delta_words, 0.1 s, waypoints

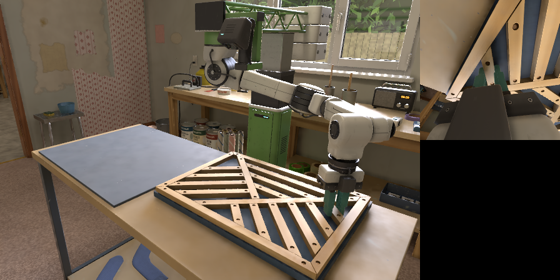R 330 431 640, 0 100 0, -100 0 -5, 21. Base. Camera 468, 0 35 94, 100 0 0

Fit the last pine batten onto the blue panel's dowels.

R down 2 tipaway 0 open 10 B500500500
